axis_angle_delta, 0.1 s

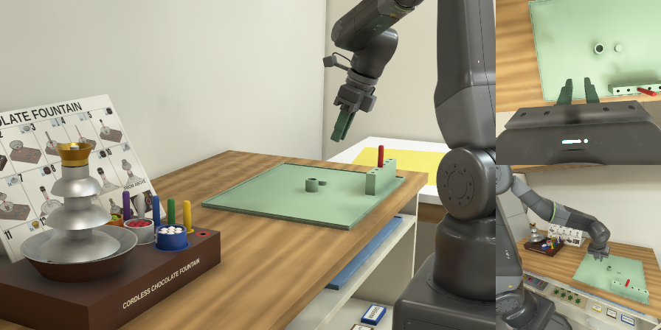R 427 -306 1011, 34 1 -94, 0 -100 -1, 22. Base. Camera -85 1093 1296, 46 -86 -23, -88 -47 0

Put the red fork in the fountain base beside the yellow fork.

position: -1.6 -6.2 -0.2; rotation: -0.81 0.44 -0.40 0.4
base: 0.0 0.0 0.0
